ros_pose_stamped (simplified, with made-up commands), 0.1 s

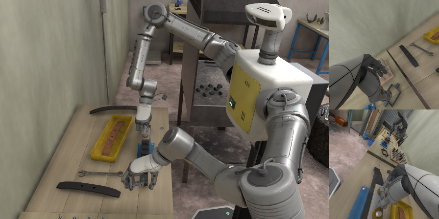R 473 -204 152, 0 0 -100, 38 92 0, 3, tips 17 36 122, 19 64 124, 7 47 72, -11 44 63. L 542 195 233, 0 0 -100, -98 18 0, 50, tips 13 -17 134, 26 -84 135, 7 -84 135, -11 -44 72. Base. Camera 624 850 939, -19 -83 -52, -98 19 5
right_pose: {position: {x: 0.4731, y: -0.2035, z: 0.1521}, orientation: {x: -0.194, y: -0.981, z: 0.001, w: 0.000}}
right_gripper: {position: 0.0029}
right_thumb: {thumb_x: 0.0174, thumb_y: 0.0364, thumb_z: 0.1218}
right_index: {index_x: 0.0185, index_y: 0.0639, index_z: 0.1243}
right_middle: {middle_x: 0.0072, middle_y: 0.0471, middle_z: 0.0718}
right_ring: {ring_x: -0.0108, ring_y: 0.0445, ring_z: 0.0633}
left_pose: {position: {x: 0.5415, y: 0.1955, z: 0.2333}, orientation: {x: 0.641, y: -0.768, z: 0.000, w: 0.000}}
left_gripper: {position: 0.0505}
left_thumb: {thumb_x: 0.0131, thumb_y: -0.0173, thumb_z: 0.1337}
left_index: {index_x: 0.0260, index_y: -0.0838, index_z: 0.1354}
left_middle: {middle_x: 0.0074, middle_y: -0.0841, middle_z: 0.1354}
left_ring: {ring_x: -0.0108, ring_y: -0.0438, ring_z: 0.0716}
base: {forward: 0.0000, left: 0.0000, turn_left: 0.000}

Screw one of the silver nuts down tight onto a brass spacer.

right_pose: {position: {x: 0.4719, y: -0.2021, z: 0.1517}, orientation: {x: -0.257, y: -0.966, z: 0.002, w: 0.001}}
right_gripper: {position: 0.0000}
right_thumb: {thumb_x: 0.0174, thumb_y: 0.0453, thumb_z: 0.1184}
right_index: {index_x: 0.0208, index_y: 0.0508, index_z: 0.1182}
right_middle: {middle_x: 0.0072, middle_y: 0.0471, middle_z: 0.0697}
right_ring: {ring_x: -0.0108, ring_y: 0.0449, ring_z: 0.0614}
left_pose: {position: {x: 0.5418, y: 0.1959, z: 0.2331}, orientation: {x: 0.641, y: -0.768, z: 0.000, w: 0.000}}
left_thumb: {thumb_x: 0.0125, thumb_y: -0.0166, thumb_z: 0.1338}
left_index: {index_x: 0.0262, index_y: -0.0844, index_z: 0.1354}
left_middle: {middle_x: 0.0072, middle_y: -0.0848, middle_z: 0.1354}
left_ring: {ring_x: -0.0108, ring_y: -0.0438, ring_z: 0.0715}
base: {forward: 0.0000, left: -0.0001, turn_left: 0.000}
